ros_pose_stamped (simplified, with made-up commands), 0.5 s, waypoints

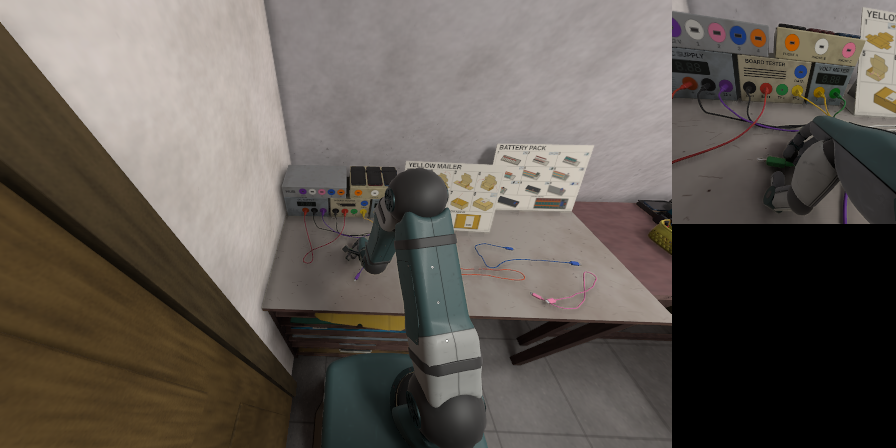R 566 138 -2, 23 50 -83, 91 -42 -1, 14, tips 18 25 107, 17 65 108, 6 44 70. Base. Camera 19 176 757, 68 3 -74, 4 -100 0
pose: {position: {x: 0.5658, y: 0.1381, z: -0.0024}, orientation: {x: -0.808, y: -0.513, z: -0.244, w: 0.158}}
gripper: {position: 0.0143}
thumb: {thumb_x: 0.0176, thumb_y: 0.0253, thumb_z: 0.1071}
index: {index_x: 0.0174, index_y: 0.0654, index_z: 0.1079}
middle: {middle_x: 0.0063, middle_y: 0.0439, middle_z: 0.0704}
base: {forward: 0.0000, left: 0.0000, turn_left: 0.000}

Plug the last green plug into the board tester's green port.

pose: {position: {x: 0.5649, y: 0.1351, z: 0.0071}, orientation: {x: -0.809, y: -0.512, z: -0.244, w: 0.157}}
gripper: {position: 0.0102}
thumb: {thumb_x: 0.0176, thumb_y: 0.0280, thumb_z: 0.1053}
index: {index_x: 0.0185, index_y: 0.0625, index_z: 0.1067}
middle: {middle_x: 0.0063, middle_y: 0.0438, middle_z: 0.0704}
